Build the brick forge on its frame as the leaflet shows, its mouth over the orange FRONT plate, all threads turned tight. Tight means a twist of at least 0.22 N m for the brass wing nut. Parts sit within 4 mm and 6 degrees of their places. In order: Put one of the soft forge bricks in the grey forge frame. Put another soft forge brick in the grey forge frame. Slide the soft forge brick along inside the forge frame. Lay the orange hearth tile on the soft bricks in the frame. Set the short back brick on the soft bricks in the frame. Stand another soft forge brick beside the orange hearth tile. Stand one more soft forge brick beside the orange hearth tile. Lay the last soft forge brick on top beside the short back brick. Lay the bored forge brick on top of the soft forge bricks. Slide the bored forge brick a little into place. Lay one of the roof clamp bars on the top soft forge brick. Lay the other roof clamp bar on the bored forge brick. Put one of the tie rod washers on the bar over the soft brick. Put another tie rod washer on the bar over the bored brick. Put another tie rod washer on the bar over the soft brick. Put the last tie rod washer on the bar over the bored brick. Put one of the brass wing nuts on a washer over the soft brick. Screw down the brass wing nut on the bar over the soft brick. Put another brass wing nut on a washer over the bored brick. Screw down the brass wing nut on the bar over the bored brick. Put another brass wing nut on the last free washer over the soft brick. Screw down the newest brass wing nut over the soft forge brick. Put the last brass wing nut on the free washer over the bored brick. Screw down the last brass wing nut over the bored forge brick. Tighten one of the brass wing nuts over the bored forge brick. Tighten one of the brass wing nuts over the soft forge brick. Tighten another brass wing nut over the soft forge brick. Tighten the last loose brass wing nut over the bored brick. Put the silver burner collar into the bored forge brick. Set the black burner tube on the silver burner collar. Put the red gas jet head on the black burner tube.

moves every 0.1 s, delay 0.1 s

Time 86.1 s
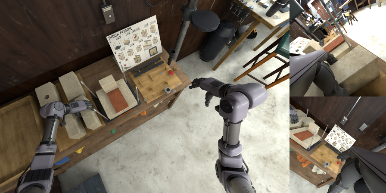C569 R569646308500600500448500586096t515488623i526604625m505607625r484606622l460602603e588648225 L404710301500600500416500446074t515498624i525408625m505408625r485408622l463408608e403642215 E500568

Li499506500m500505500
Lt500495500i499506500m500505500r500505500l501505501
Lt500495500i499506500m500505500r500505500l501507501
Lt500495500i500501500m500505500r500505500
Lt500501500m500505500r500505500l501504500
Lt501487499i499507500m500503499r500501500l500499500
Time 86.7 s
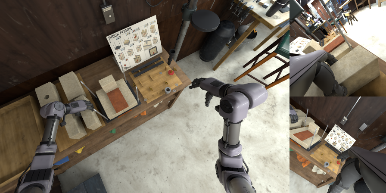C569 R569646308500600500448500586096t515488623i526604625m505607625r484606622l460602603e588648225 L404710301500600500416500446061t515492624i524415625m505416625r486416622l464416610e403642215 E500568

Lt502472496i499515499m500506499r500503500l499500500
Lt503460491i498520497m500509498r500504500l500501500
Lt503462492
Lt503461491i498522497m500512498r500505499
Ll500503500
hold
Lr500505500
L500497500l500504501
L500484500
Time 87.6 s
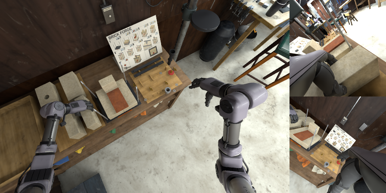C569 R569646308500600500448500586096t515488623i526604625m505607625r484606622l460602603e588648225 L404710301500600499416500446058t515490624i524417625m505416625r486416621l464417609e403642215 E500568

L499468501
L498453503t503460490r500505500l500501500
L499442502501500500500
L500440500
L499442500
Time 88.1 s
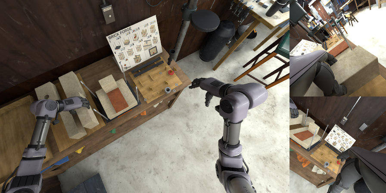C569 R569646308500600500448500586096t515488623i526604625m505607625r484606622l460602603e589648226 L404692301500600500416500446058t515490624i524417625m505417625r486417622l464417609e394637211 E500568

L500444501
L500443502
L499444501
L499444501
L500444502l500503500
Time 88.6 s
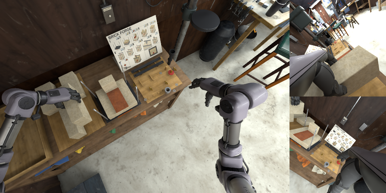C569 R569646308500600500448500586096t515488623i526604625m505607625r484606622l460602603e589648225 L404662301500600500416500446058t515490624i524417625m505417625r486417622l464417609e376617209 E500568

L502444503
L508446506
L516450511
L527462518r500505499l500503501
L537472524
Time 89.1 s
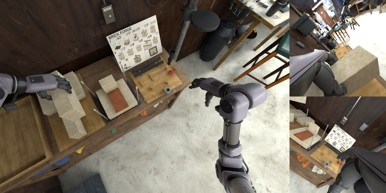C569 R569646308500600500448500586096t515488623i526604625m505607625r484606622l460602603e589648225 L407634303500600500416500446058t515490624i524417625m505417625r486417622l465418609e368602215 E500568

L543487528500501500500
L546498529l499501500
L547507529
L547511529l499501500
L547513529500501500500l499502500
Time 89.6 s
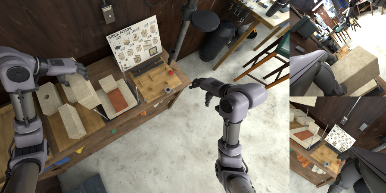C569 R569646308500600500448500586096t515488623i526604625m505607625r484606622l460602603e588648226 L429629317500600500416500446058t515490624i524417625m505417625r486417622l464417609e404632245 E500568

L546513527l499503500
L547513527l499503500
L547513528500501501500l499503500
L544515527l499503501
L543519526l499503501
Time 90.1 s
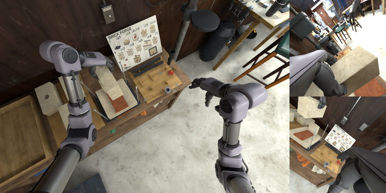C569 R569646308500600500448500586096t515488623i526604625m505607625r484606622l460602603e588648226 L454637332500600499415500447058t515490624i524417625m505417625r486417622l465418609e443636259 E500568

L531530518501501500500l499503501
L519541511l499502500
L508541504l499501500
L503533501l499501500
L501518501i499521497l499502500
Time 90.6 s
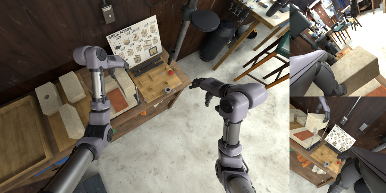C569 R569646308500600500448500586096t515488623i526604625m505607625r484606622l460602603e588648226 L468656341500600498415499448058t515490624i524417625m505417625r486417622l464417609e456636258 E500568

L501507501l499503500
L501501501i499521497l499503500
Li499521497l499503500
L500497500i499521497l499503501
Li499521497l499504501
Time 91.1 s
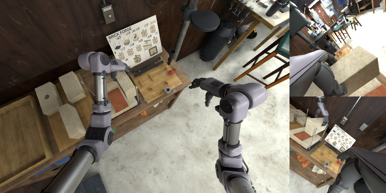C569 R569646308500600500448500586096t515488623i526604625m505607625r484606622l460602603e588648225 L468662341500600499415500448058t515490624i524417625m505417625r486417622l465418609e457637256 E500568

L500499501i499521497l499503501
L501510500501501501500i499521497l498502500
L502521500i499521497l498501500
L502528499500501501500i499521497l498502500
L500530501i499521497l498503500
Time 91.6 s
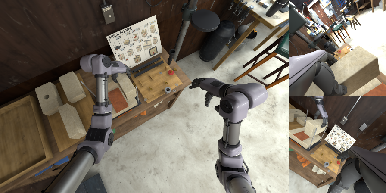C569 R569646308500600500448500586096t515488623i526604625m505607625r484606622l460602603e588648225 L468667341500600500414499448058t515490624i524417625m505417625r486417622l464417609e457638255 E500568

L499531501i499521497l498503500
L500530500i499521497l498503500
L500527500i499521497l498503500
L500522501i499521497l498504501
L499511501i499521497l498504501
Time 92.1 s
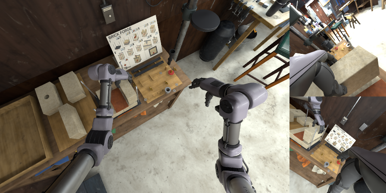C569 R569646308500600500448500586096t515488623i526604625m505607625r484606622l460602603e588648226 L469685341499600499414499449058t515490624i524417625m505417625r486417622l465418609e456640252 E500568

Li499521497l498504501
Li499521497l498502500
Li499521497l498502500
Li499521497l498502500
Li499521497l498503500
Li499521497l498503500
L500496502i499521497l498504500
Lt502460490i499521497l498504501
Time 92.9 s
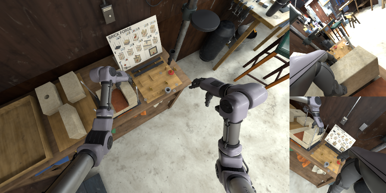C569 R569646308500600500448500586096t515488623i526604625m505607625r484606622l460602603e588648226 L468689341499600500414499449058t515490624i524417625m505417625r486417622l465418609e456640252 E500568

Li499521497l498504501
Li499521497l498504501
Li499521497l498503500
L500498501i499521497l498502500
L500500501i499521497l497503500
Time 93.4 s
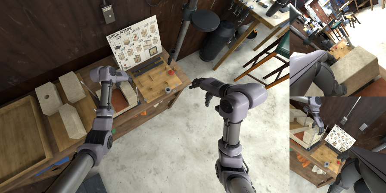C569 R569646308500600500448500586096t515488623i526604625m505607625r484606622l460602603e588648226 L468688341499600500414499449058t515490624i524417625m505417625r486417622l465418609e456640252 E500568

L500502501i499521497l498504500
L500503501i499521497l498504501
L499503500i499521497l498504501
L498502499i499521497l498504501
L498502499i499521497l497503500
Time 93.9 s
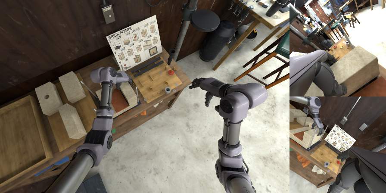C569 R569646308500600500448500586096t515488623i526604625m505607625r484606622l460602603e588648226 L468691341499600500414499449058t515490624i524417625m505417625r486417622l465418609e456640252 E500568

L499502500i499521497l497502500
L500502501i499521497l497502500
L500502501i499521497l497504500
L500497500i499521497l497504500
L500497500i499521497l497504500
